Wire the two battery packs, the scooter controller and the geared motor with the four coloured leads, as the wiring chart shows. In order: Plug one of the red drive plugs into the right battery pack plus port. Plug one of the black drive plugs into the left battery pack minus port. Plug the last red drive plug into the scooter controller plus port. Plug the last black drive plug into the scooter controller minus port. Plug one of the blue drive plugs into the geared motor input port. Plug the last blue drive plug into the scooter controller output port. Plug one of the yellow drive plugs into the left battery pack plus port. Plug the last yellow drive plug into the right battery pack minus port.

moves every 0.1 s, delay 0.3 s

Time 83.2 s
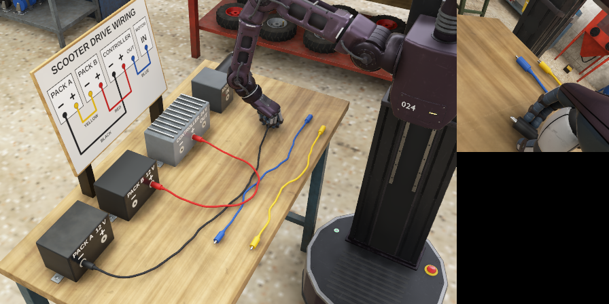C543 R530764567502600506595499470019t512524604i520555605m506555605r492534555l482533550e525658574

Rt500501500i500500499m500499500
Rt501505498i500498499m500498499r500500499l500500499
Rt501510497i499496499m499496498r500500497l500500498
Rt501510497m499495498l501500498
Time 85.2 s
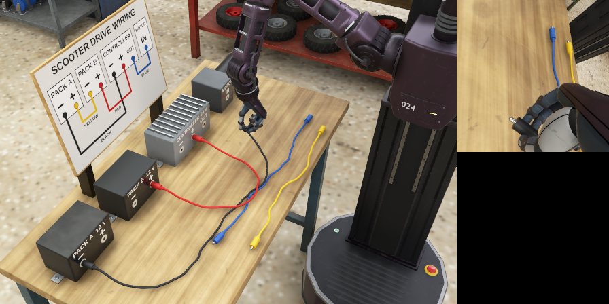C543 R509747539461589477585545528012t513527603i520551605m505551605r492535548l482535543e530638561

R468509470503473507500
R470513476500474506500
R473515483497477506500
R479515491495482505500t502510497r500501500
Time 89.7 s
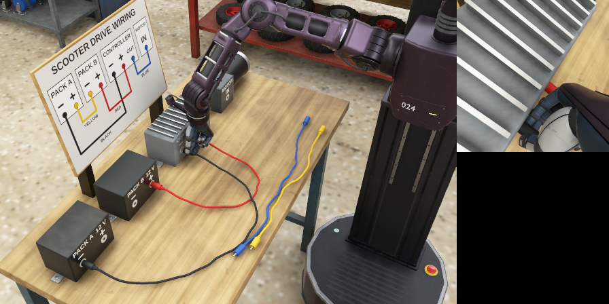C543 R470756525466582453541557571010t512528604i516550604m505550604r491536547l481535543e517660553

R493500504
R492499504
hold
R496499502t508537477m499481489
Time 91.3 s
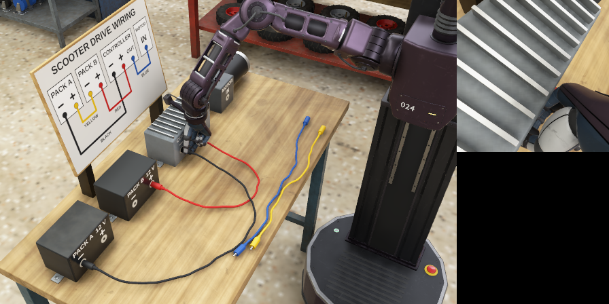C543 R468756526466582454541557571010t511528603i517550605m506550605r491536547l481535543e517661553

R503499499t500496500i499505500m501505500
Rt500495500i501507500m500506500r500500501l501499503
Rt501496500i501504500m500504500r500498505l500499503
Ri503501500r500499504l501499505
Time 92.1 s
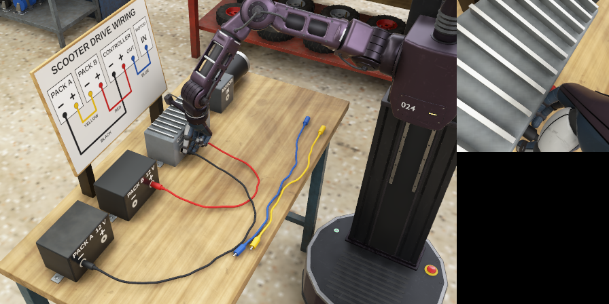C543 R469756526466582454541557571024t512521604i519557605m505557605r491535551l482533547e517661553

hold
Rl500500501
hold
Rr500500501
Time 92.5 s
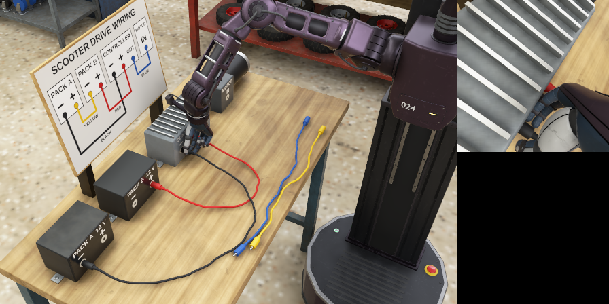C543 R470755525466582453541557571024t513521605i519557605m505557605r492533554l482533549e518660553

R506494500t500499500i500502501m500501501
R516484501
R529476506500502498500m500501500
R543474512500507494500
R552478518501512489500
R555483521502517486500e517471510
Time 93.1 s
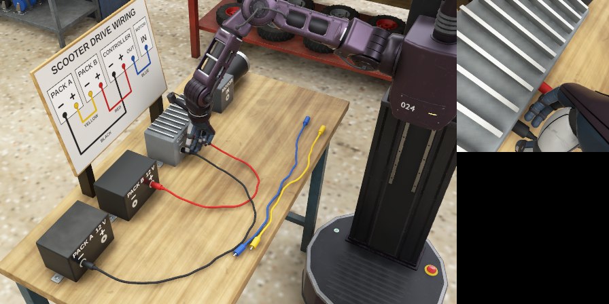C543 R472753526466582453541557571025t513521605i520558606m505558606r492533556l482533549e519657554

R555489522503519484500
R554493523503521484500
R554496524503521484500
R553498524504522485500
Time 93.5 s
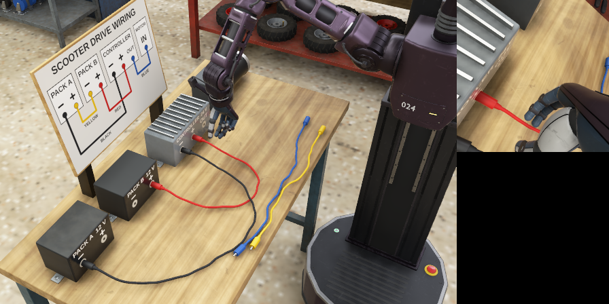C543 R491744532469586459558551564026t513520605i519559606m505558605r492533556l482533549e526643559

R553500524504523486500
R552502524505524486500
R552503524506524487500
R551505524506525487500
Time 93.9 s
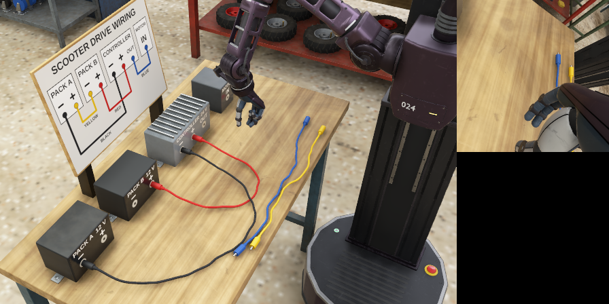C543 R513742543477593471583534544026t513520605i519559606m505558605r492533556l482533549e531637563

R549506524507525488500
R548508524508526489500
R545510522509526490500
R542512520509527491500
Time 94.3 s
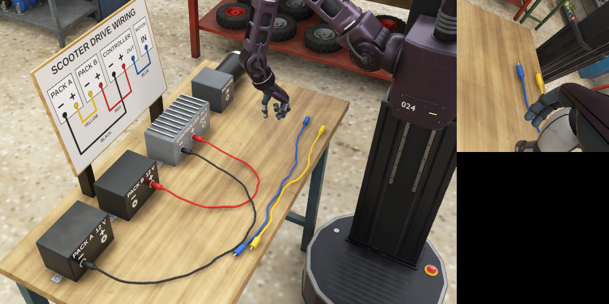C543 R533744553486598483597517515026t513520605i519559606m505558605r492533556l482533549e534635567

R534513516509524492500
R523514511508519494500
R512511506505512497500
R505505502
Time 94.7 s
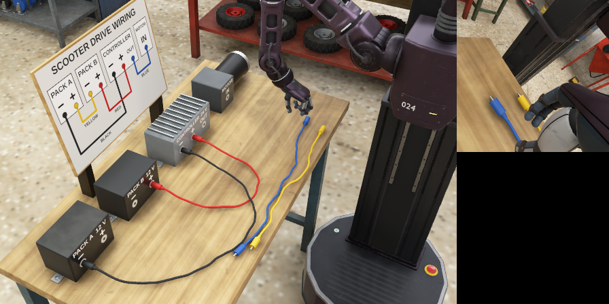C543 R552748563496600498598503480026t513520605i519559606m505558605r492533556l482533549e534638571

hold
hold
hold
hold
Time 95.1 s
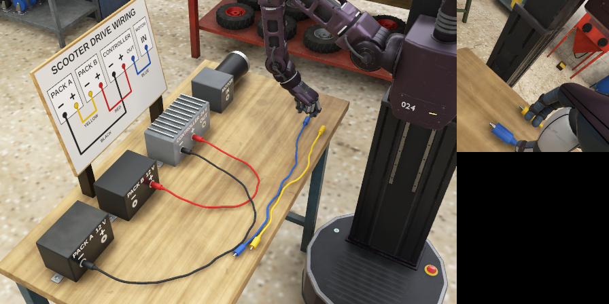C543 R558752567502600505592500461026t513520605i519559606m505558605r492533556l482533549e532643574

hold
R500500498
hold
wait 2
R502507504
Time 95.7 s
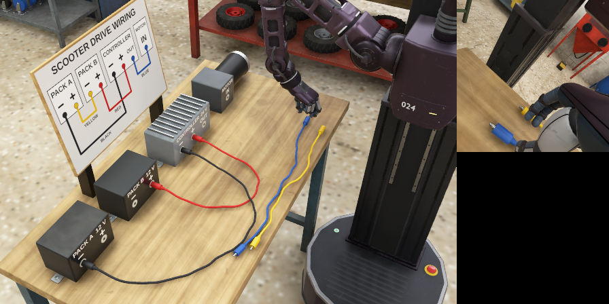C543 R558752567502600505592500461026t513520605i519559606m505558605r492533556l482533549e532643574

R504515508501501500500
R504522508
R503524505
R502520501500500500500
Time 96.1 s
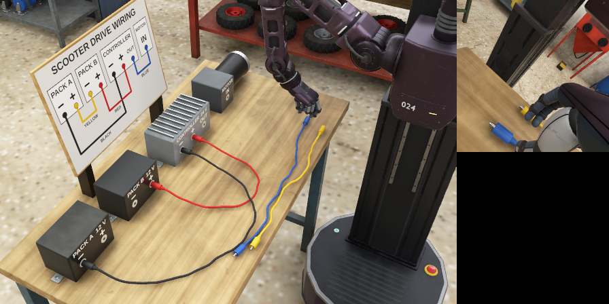C543 R558753567502600505592500461026t513520605i519559606m505558605r492533556l482533549e532644574

R501514500
hold
R501502499
hold
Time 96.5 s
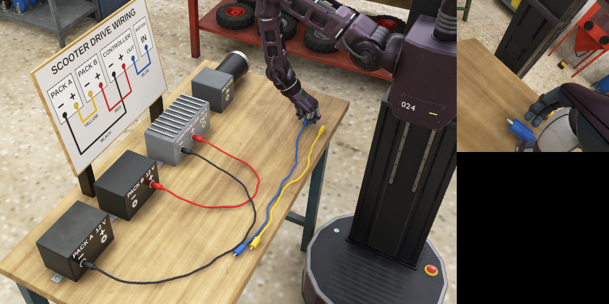C543 R559762570502600506592500461026t513520605i519559606m505558605r492533556l482533549e528653577

hold
hold
Rt500506500i500493500m500496501l501499501
hold
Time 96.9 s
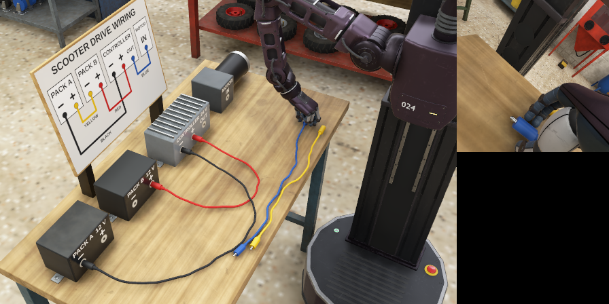C543 R559764570502600506592500461026t513520605i519559606m505558605r492533556l482533549e528655577

Ri500493499m500495500
Ri500498500
Rt500505499i500496499r500501499l500500499
Rt501510497i500494498m500497499r500500498l500500498
Rt501512496i499493498m500495498r500500497
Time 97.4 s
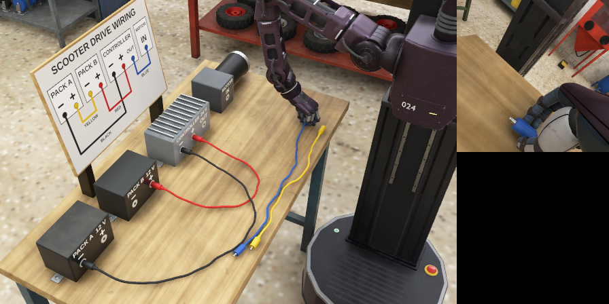C543 R559764569502600506592500461016t513525605i520552606m505555605r492533556l482533550e528655577

Rl501500498
R501497504i499493498m499494498r500500498l501501498
R503491511m499495498r500500498
R502484523r500500498l500500498
